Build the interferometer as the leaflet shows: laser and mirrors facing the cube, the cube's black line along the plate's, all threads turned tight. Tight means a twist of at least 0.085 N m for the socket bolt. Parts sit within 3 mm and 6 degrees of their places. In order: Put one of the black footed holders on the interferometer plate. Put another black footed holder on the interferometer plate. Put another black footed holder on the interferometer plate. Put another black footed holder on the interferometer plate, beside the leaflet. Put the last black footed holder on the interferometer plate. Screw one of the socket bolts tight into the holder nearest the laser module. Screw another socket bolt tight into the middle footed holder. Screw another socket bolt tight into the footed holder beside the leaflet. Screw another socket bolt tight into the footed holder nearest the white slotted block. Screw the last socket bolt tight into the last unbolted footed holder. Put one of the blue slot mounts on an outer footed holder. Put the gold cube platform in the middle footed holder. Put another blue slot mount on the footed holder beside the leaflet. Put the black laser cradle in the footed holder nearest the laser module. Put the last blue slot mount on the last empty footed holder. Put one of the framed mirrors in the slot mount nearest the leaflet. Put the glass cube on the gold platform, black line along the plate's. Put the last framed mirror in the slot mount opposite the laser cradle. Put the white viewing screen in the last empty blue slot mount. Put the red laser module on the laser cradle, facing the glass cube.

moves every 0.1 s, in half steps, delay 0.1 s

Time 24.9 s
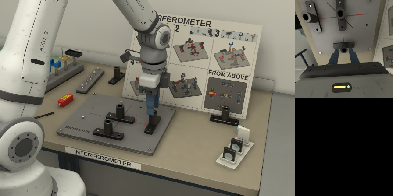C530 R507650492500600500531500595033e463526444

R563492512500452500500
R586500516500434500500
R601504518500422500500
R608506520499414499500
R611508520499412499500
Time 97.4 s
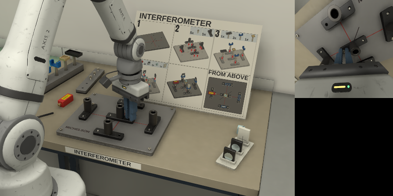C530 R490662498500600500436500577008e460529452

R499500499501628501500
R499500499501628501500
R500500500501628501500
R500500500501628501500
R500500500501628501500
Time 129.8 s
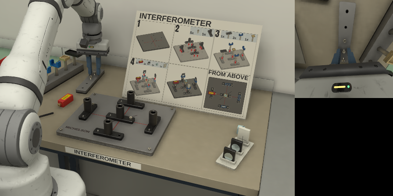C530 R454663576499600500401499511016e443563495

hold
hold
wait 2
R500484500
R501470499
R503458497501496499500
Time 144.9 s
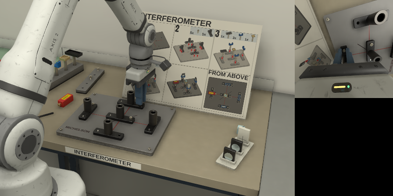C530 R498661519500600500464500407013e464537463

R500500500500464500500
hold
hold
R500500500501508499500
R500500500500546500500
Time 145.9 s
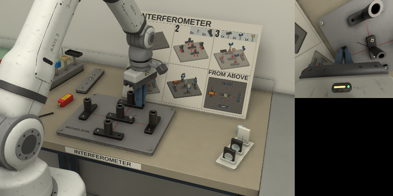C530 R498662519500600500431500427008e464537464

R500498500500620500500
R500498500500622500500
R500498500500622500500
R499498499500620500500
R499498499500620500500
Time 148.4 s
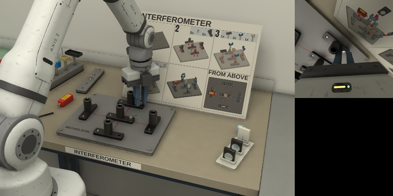C530 R498662519500600500586500550013e464537464

R500480500500380500500
R501490499500374500500
R500500500500374500500
R500500500500374500500
R500500500500374500500
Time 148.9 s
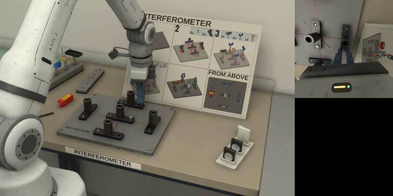C530 R498659519500600500501500600013e463536462

R500500500500374500500
R500500500499374499500
R500500500499374499500
R500498500500374500500
R500500500500374500500
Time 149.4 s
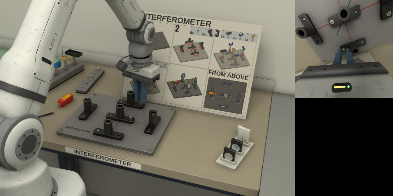C530 R498659519500600500412500547013e463536462

R500500500500374500500
R499500499500372500500
R499500499500372500500
R500500500500374500500
R500500500499374499500
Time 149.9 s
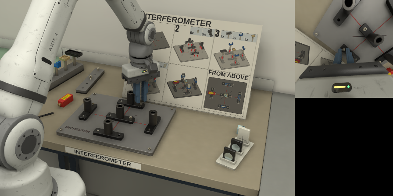C530 R498659519500600500418500442013e464536462

R500502500499374499500
R500510500500374500500
R500520500500380500500
R501518499500416500500
R499508499500456500487
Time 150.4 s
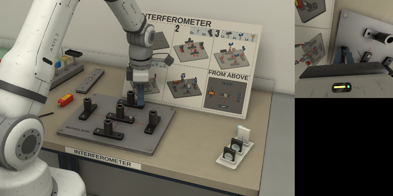C530 R498662519500600499510499401013e464537463

R499500499500484500500
hold
hold
hold
hold
R500500500500508500500
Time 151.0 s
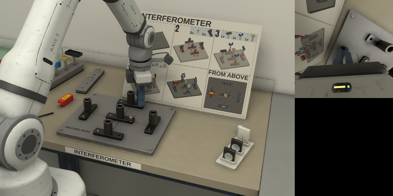C530 R498662519500600499522499402009e464537464

R500500500500550500500
R500500500500596500500
R500500500500622500500
R500500500500626500500
R500500500500628500500
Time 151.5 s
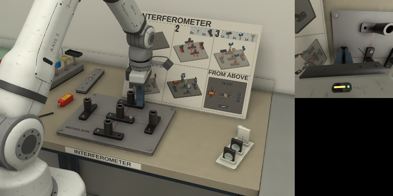C530 R498662519500600499468499405009e464537464

R500500500500628500500
R500500500501628499500
R500500500501628499500
R500500500500628500500
R500500500500628500500
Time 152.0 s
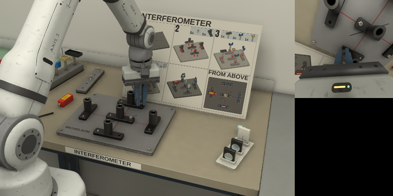C530 R498662519500600500401500486009e464537464

R499500499501628501500
R499500499501628501500
R499500499500630500500
R499500499500630500500
R497500500500628500500
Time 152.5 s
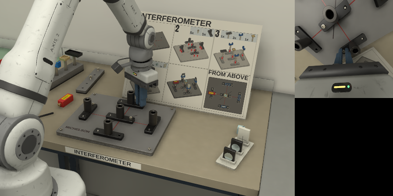C530 R498662519500600500444500583009e464537464

R497500500501628501500
R499500501501628501500
R499498501501628501500
R499498501501628501500
R499498501500620500500
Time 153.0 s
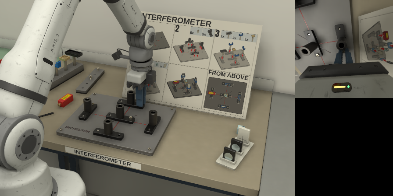C530 R498662519500600500550500587009e464537464

R499498501500578500500
R499498501500532500500
hold
hold
R499498501500500500510
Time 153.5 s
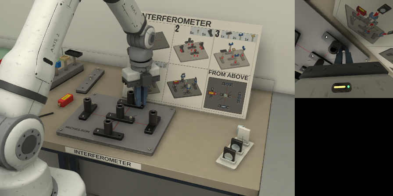C530 R498662519500600499589500546009e464537464

R499498501501500499505
hold
hold
R500498500501490501500
R500488500499450501500
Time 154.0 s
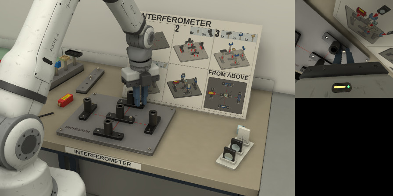C530 R498662519500600500589500546014e464537464

R500478500500406500500
R500480500500378500500
R501490499500372500500
R500498500500372500500
R499500501500372500500
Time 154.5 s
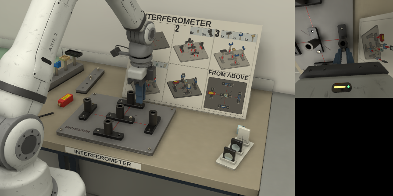C530 R498659519500600500522500598014e463536462

R500500500500372500500
R500500500499372499500
R500500500499372499500
R500500500500372500500
R500500500500372500500
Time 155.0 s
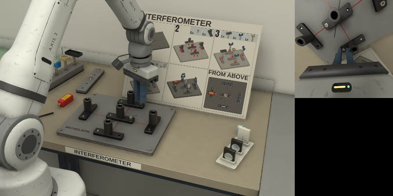C530 R497659519500600500422500563014e463536462

R501500499500372500500
R499500499500372500500
R500498500500372500500
R500500500499372499500
R500500500499370499500
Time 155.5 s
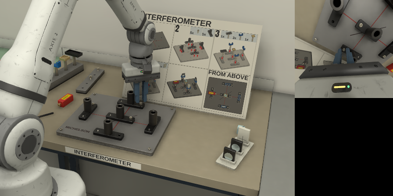C530 R498659519500600500409500458014e463536462

R500500500500372500500
R500502500500372500500
R500512500500372500500
R499520499500376500500
R501516499500400500500
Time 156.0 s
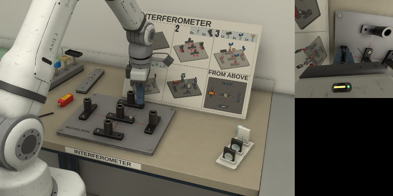C530 R498660519500600500497500400014e464536463

R501506499500430500486
R500500500500464500500
R500500500500486500500
hold
hold
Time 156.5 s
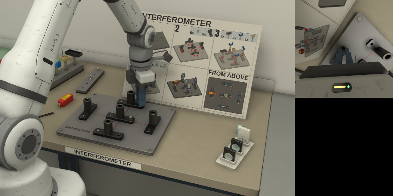C530 R498662519500600500540500408009e464537464

hold
R500500500500508500500
R500500500500548500500
R500500500500590500500
R500500500500616500500
R500500500500620500500
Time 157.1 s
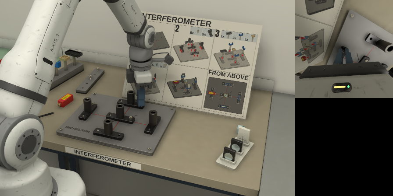C530 R498662519500600500510500401009e464537464

R500500500500622500500
R500500500500622500500
R500500500500622500500
R499500501500620500500
R499500501500620500500
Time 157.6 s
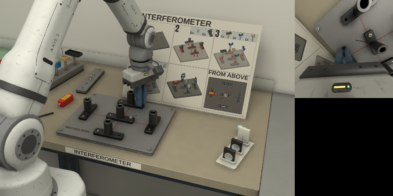C530 R498662519500600500419499442009e464537464

R499500501500622500500
R499500501500622500500
R499500501500622500500
R499500501500622500500
R499500501500622500500
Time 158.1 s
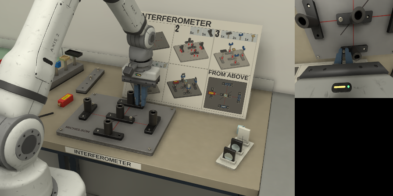C530 R498662519500600500409500542009e464537464

R500500500500620500500
R500500500500620500500
R500500500500622500500
R500500500500622500500
R500500500500622500500
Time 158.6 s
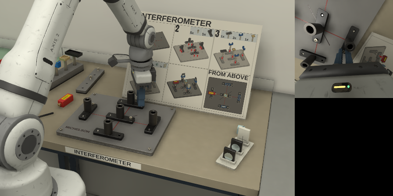C530 R498662519500600500492500600009e464537464

R500500500500622500500
R500500500500622500500
R500500500500612500500
R500500500500574500500
hold
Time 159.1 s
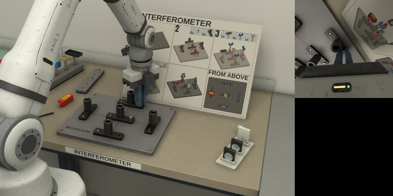C530 R498662519500600500582501558009e464537464

R500500500500506500500
hold
hold
R500500500500500500510
R500500500500500500505
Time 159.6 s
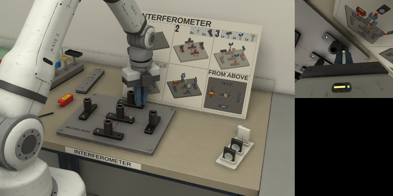C530 R498662519500600500589501546009e464537464

hold
hold
hold
hold
R500492500500474500500
R500482500500430500500
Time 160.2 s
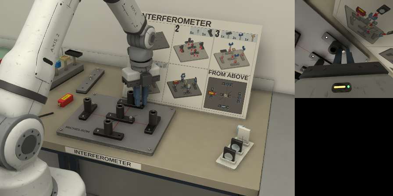C530 R498662519500600500588501547014e465537464

R500478500500396500500
R500486500500382500500
R500496500500380500500
R500500500500380500500
R500500500500380500500
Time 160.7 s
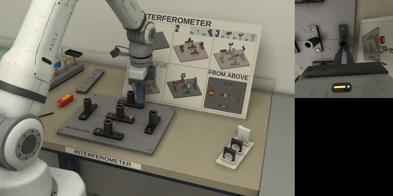C530 R498659519500600500517501599014e464536462

R500498500500380500500
R500500500500380500500
R500500500500380500500
R500500500500380500500
R500500500500380500500
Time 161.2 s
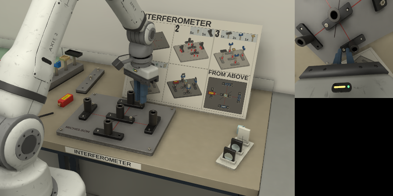C530 R498659519500600500423500564014e464536462

R500498500500380500500
R500500500500380500500
R500500500500380500500
R499500499500380500500
R500498500500380500500
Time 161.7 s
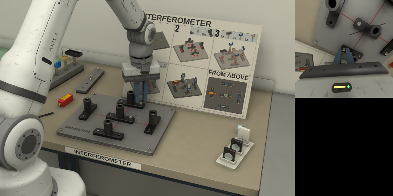C530 R498659519500600500406499466014e464536463

R500498500500380500500
R500500500500380500500
R500502500500380500500
R500508500501380499500
R500520500501380499500
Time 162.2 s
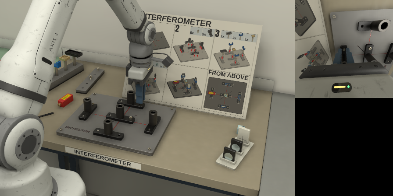C530 R498659519499600499482499402014e464536463

R499522499500400500500
R499514499500438500500
R500504500500474500486
R501502499500492500500
hold
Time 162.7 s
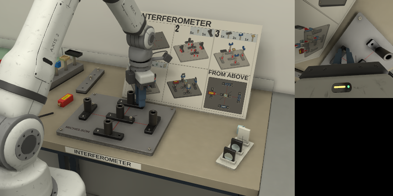C530 R498662519500600500540500408012e464537464

hold
hold
hold
R500502500500526500500
R500502500500572500500
R500502500500608500500
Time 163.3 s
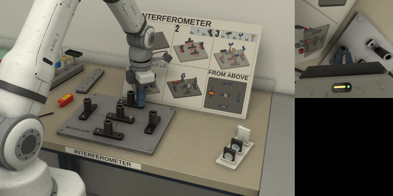C530 R498662519500600500536500407008e464537464

R500502500500622500500
R500502500500622500500
R500502500500622500500
R500502500500624500500
R500502500500624500500
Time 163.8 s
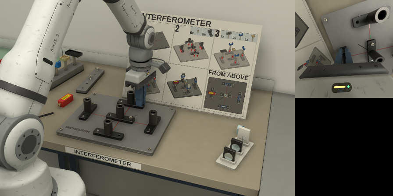C530 R498662519500600500442500418008e464537464

R500502500500622500500
R500502500500622500500
R500502500500622500500
R500502500500622500500
R500502500500622500500
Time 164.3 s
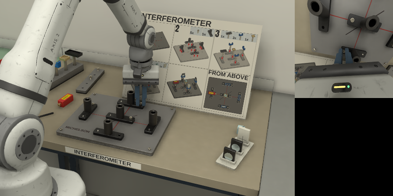C530 R498662519500600500401500511008e464537464

R500502500500622500500
R500502500500622500500
R500502500500622500500
R500502500500622500500
R499502501500622500500
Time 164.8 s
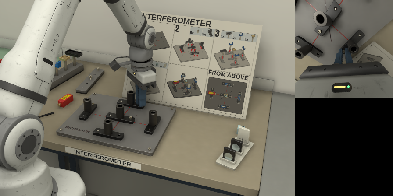C530 R498662519500600500461500592008e465537464

R499502501500622500500
R499502501500622500500
R500502500500622500500
R500502500500624500500
R500502500500598500500
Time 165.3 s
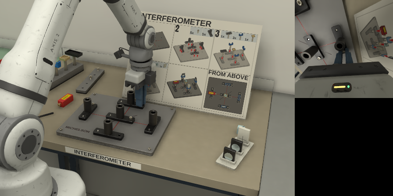C530 R498662519500600500560501580009e464537464

R500502500500554500500
hold
hold
hold
R500502500500498500510
R500502500500498500505
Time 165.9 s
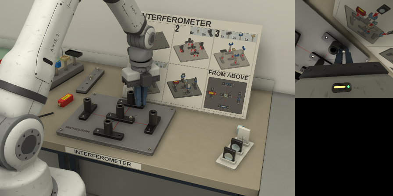C530 R498662519500600500589500545008e465537464

hold
hold
R500500500500474500500
R500500500500430500500
R500498500500394500500
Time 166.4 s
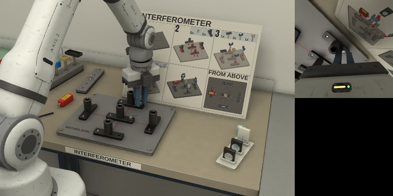C530 R498662519500600500583500555013e465537464

R499498501500380500500
R499498501500378500500
R500500500500378500500
R501502499500400500500
R500504500500438500500
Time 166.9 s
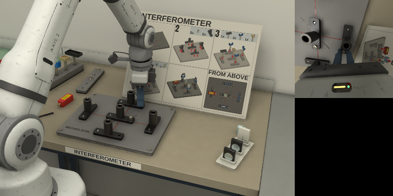C530 R498662519500600500496500600013e464537464

R500504500500472500487
hold
hold
hold
hold
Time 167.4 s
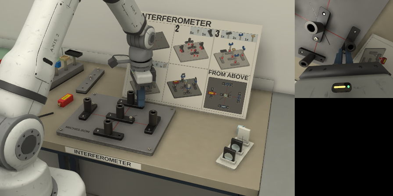C530 R498662519500600500476500597009e464537464

hold
R500504500500528500500
R500504500500574500500
R500504500500612500500
R500504500500628500500
R501504501500632500500
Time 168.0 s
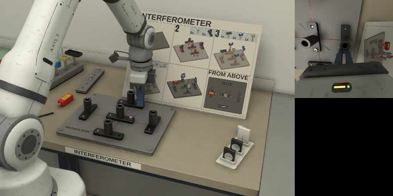C530 R498662519500600500528500596008e464537464

R500504500500632500500
R500504500500606500500
R500504500500558500500
hold
hold
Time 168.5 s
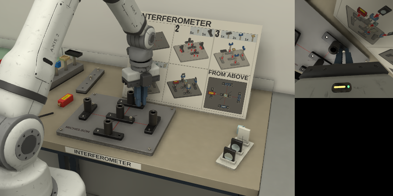C530 R498662519500600500588500547009e464537464

hold
R500504500500502500510
R500504500500502500505
hold
hold
R500494500
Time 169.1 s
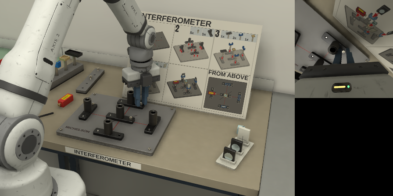C530 R498662519500600500589500546013e465537464

R500478500
R500452500
R500428500
R500420503500498500500
R497426506500496500500
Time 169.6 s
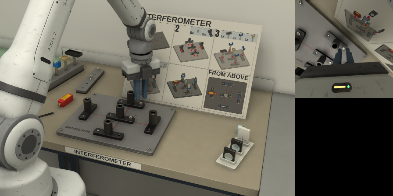C530 R498654519500600500589500546014e462534460

R488440519500482500509
R474454540500460500500
R458466569500434500500
R443478594500410500500
R433488611500396500500
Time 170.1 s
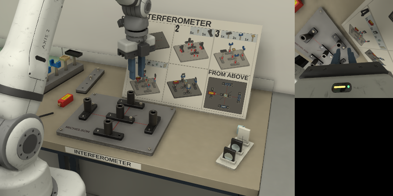C530 R493640527500600500574500567023e457531458

R430500616500390500500
R430512616500388500500
R429526615500388500500
R429540615500388500500
R429552615501388501500
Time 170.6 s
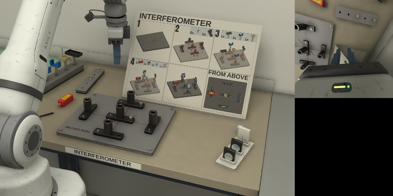C530 R475640555500600499489501599023e451542475

R433560611501392501500
R437562602501398501500
R449558583501418501500
R465550557503442500500
R482534530501468499500
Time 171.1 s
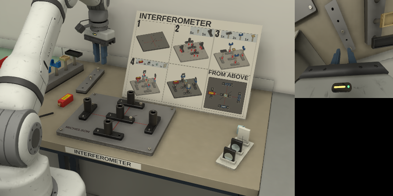C530 R459654581500600499416500554023e445564495

R492514512
R498502504500498500500
R501498499501500501500
R501500499
hold
